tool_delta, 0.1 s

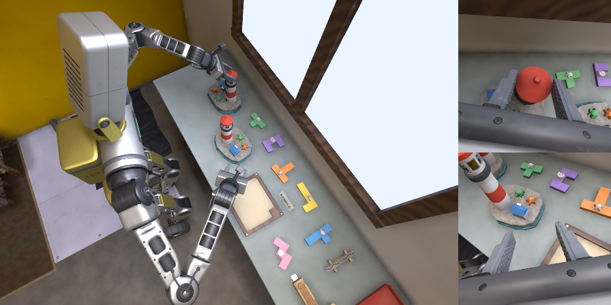R 35 986 332, 23 67 71, 95 0 -31, 60. L 11 945 775, 66 73 17, 26 0 -97, 50. Base. Camera 1175, 0 92 38, 100 0 0

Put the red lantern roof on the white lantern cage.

R500500500 L497499504501500499494 B500500500
